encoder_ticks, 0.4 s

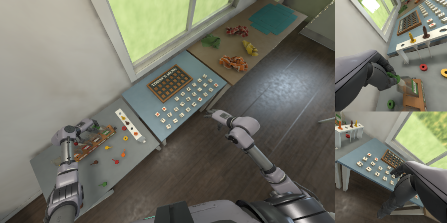R joints -27 42 131 35 -58 1, 351 -330 1092, 0 0 -100, 91 42 0, 96, tips 15 -12 123, 26 105 124, 5 106 125, -16 106 122, -40 102 103. L joints 14 32 66 63 -56 -54, 514 464 970, 6 -4 -100, -86 50 -7, 3, tips 15 -36 124, 21 -56 126, 5 -51 124, -12 -43 56, -28 -40 51. Torso joints 702. Base. Camera 215 -11 1789, 36 -7 -93, -20 -98 0
1736,2520,3541,2451,1385,2062,96,15,-12,123,26,105,124,5,106,125,-16,106,122,-40,102,103,2209,2411,2804,2769,1408,1432,3,15,-36,124,21,-56,126,5,-51,124,-12,-43,56,-28,-40,51,702,0,0,2048

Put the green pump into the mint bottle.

1736,2522,3541,2452,1386,2064,96,15,-12,123,26,105,124,5,106,125,-16,106,122,-40,102,103,2203,2411,2811,2765,1413,1442,4,15,-35,124,21,-57,126,5,-51,124,-12,-42,56,-27,-40,51,702,0,0,2048
